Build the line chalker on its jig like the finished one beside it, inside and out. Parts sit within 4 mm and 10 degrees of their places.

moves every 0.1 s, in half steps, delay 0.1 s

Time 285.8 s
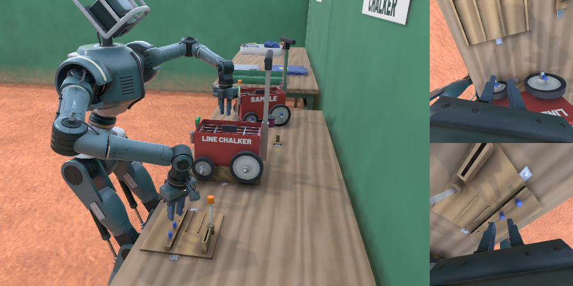C523 R471658489484598513436500423026e409582469 L516626658502600502577500436026e469558714

R500502500 L518480521509518492500
L510490512505508496500
hold
L500500500
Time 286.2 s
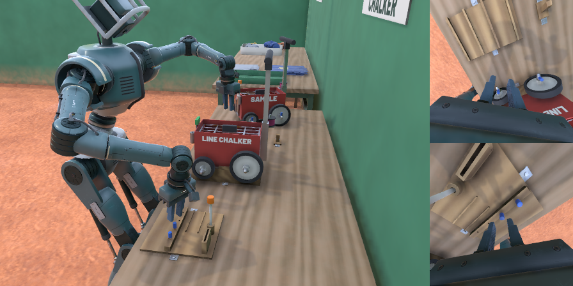C523 R471658489484598513436500423026e409582469 L519624661506600506571500430026e468557715

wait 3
R500506500
R497512500500498503500
R497520500
R497524500500498503500
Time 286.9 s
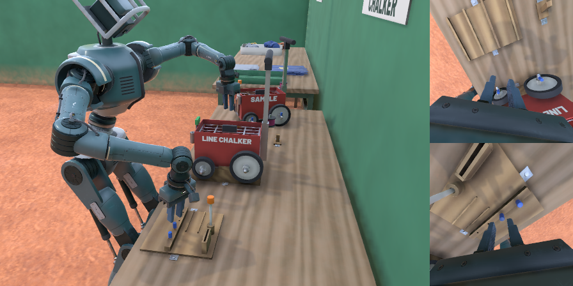C523 R470659489483598513437499423026e409583469 L518624661506600506572500430026e468557715

R498526501
R498524501
R500516500
R500508500
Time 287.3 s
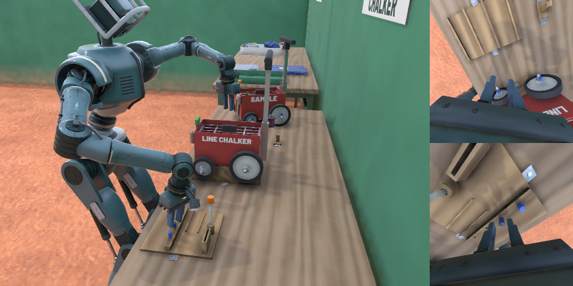C523 R470664489482598513437499422026e411585470 L518624661506600506572500430026e468557715

R500502500
hold
R500500500498500501474
hold
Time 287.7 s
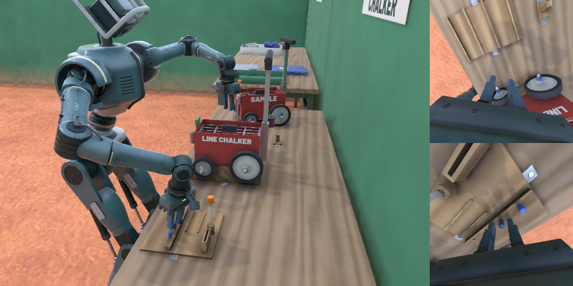C523 R470665489482598513437499422026e411585470 L518624661506600506572500430026e468557715

hold
hold
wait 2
R500496500
R500490500
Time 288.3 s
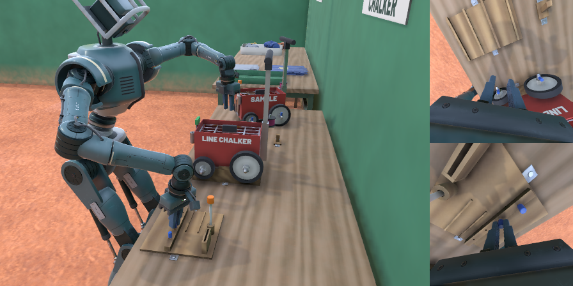C523 R470665489481598512437498422011e411585470 L518624661506600506572500430026e468557715

R500476500
R501462502
R505450503
R509444511
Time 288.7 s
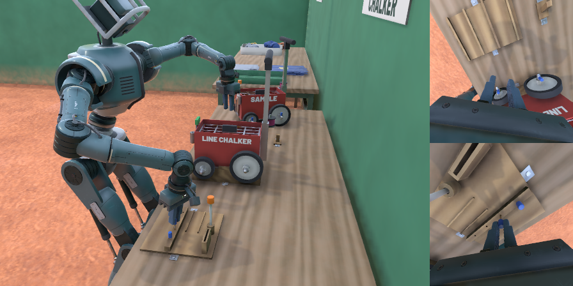C523 R470661489482598512437498422011e410584469 L518624661506600506572500430026e468557715

R522446526
R536454543503500500500
R554466564503506500500e555498516
R566476578500516500500
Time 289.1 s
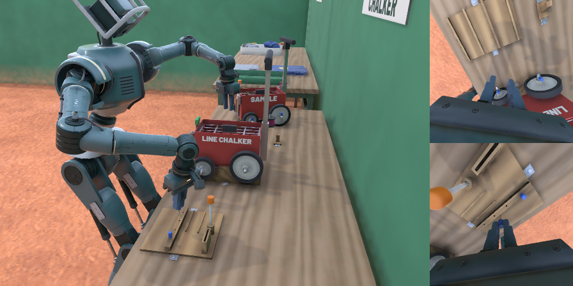C523 R475650494482598512437498422011e413581470 L518624661506600506572500430026e468557715

R572482588500530500500
R573482590502542499500
R574482587502550499500
R576482590500556497500
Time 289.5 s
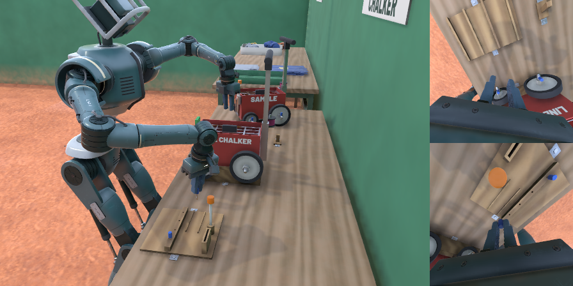C523 R491645513486598516421498439011e431583478 L518624661506600506572500430026e468558715

R575484589500558497500
R575482589500560497500
R575482586500560500500
R576484587500558500500
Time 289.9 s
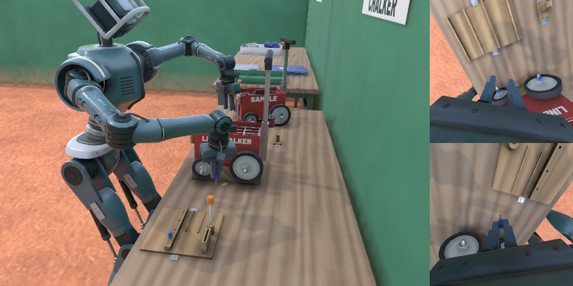C523 R506642531495598519403499477011e445584488 L518624661506600506572500430026e468558715

R575484586500552500500
R574484584499544498500
R566486578499530498500
R558490569499518498500
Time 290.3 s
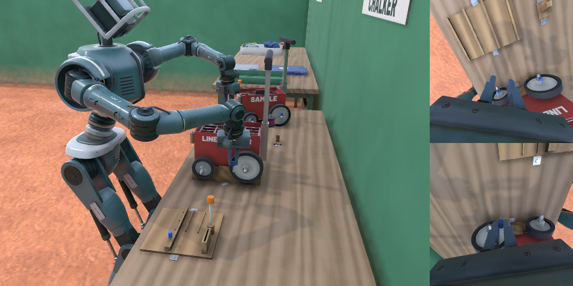C523 R522638549502598519401499511011e458583504 L518624661506600506572500430026e468558715

R541496549
R526502531
R512508514502500499500
R504508505
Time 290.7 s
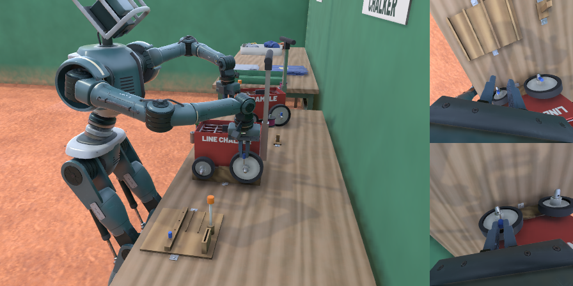C523 R530638558503598518401500516011e462582512 L518624661506600506572500430026e468558715

R500508500
hold
hold
hold
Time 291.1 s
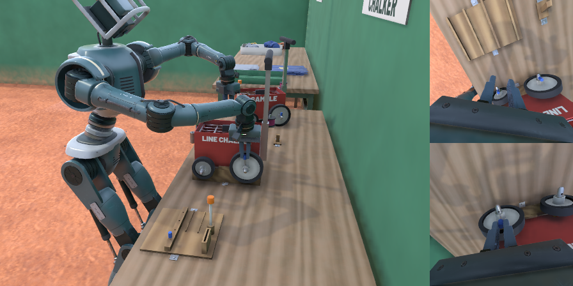C523 R530639559503598519401500516011e462583513 L518624661506600506572500430026e468558715

hold
R502502499
R502502499498500501500
R502506499500500503500
R503508497500500503500
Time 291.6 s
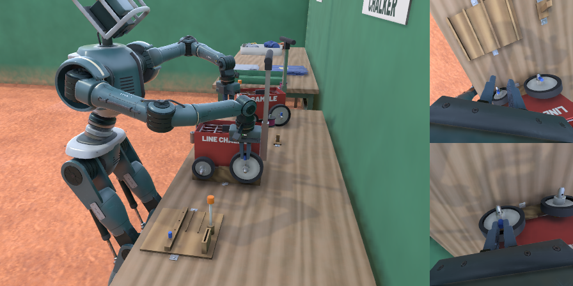C523 R530639559503598518401500517011e462583513 L518624661506600506572500430026e468558715

R503512497500500503500
R504512499
R503512500498500501500
R502512499
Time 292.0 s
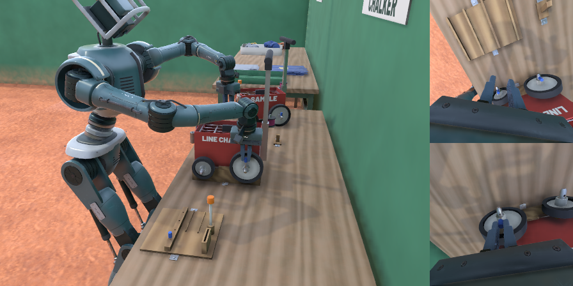C523 R531642558501598518401498517011e463583515 L518624661506600506572500430026e468558715

R500512500
R499512498
R499512498
R499512498
